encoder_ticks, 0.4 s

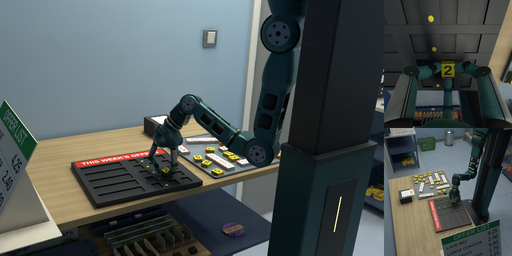R joints -29 -2 121 18 -82 155, 356 190 824, 1 1 -100, -55 -84 -1, 29, tips 0 -23 152, 20 11 152, -19 11 152. Torso joints 667. Base. Camera -674 781 1377, 79 -52 -32, -54 -84 5
1721,2024,3422,2250,1114,3817,29,0,-23,152,20,11,152,-19,11,152,667,0,0,2048

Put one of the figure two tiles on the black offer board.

1717,2008,3420,2242,1148,3814,14,0,-13,148,10,1,146,-10,3,147,667,0,0,2048
